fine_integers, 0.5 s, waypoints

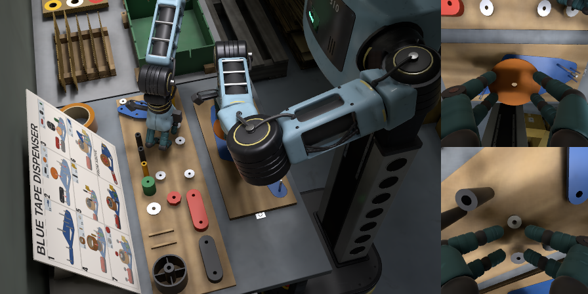R 462 -111 20, 0 0 -100, -50 -87 0, 23, tips 19 -20 109, 19 20 109, -19 20 109, -19 -20 109. L 303 -41 116, 0 0 -100, 0 -100 0, 51, tips 19 33 131, 19 -34 131, -19 -33 131, -19 33 131. Base. Camera 525 728 1063, -15 -59 -79, -97 26 -1
46215,-11095,2030,30339,-8086,-67,2348,1858,-2005,10929,1857,1963,10920,-1857,1964,10920,-1857,-1964,10920,30332,-4124,11648,31410,66,-28,5065,1914,3322,13058,1857,-3363,13091,-1857,-3324,13121,-1857,3309,13124,0,0,0

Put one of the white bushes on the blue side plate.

46254,-11181,141,30344,-8072,-66,2354,1858,-2018,10935,1857,2011,10943,-1857,2011,10943,-1857,-2011,10943,30467,-4196,11348,31392,59,-27,3569,1821,2040,12850,1857,-1351,12682,-1857,-1217,12679,-1857,1234,12691,-18,10,-1
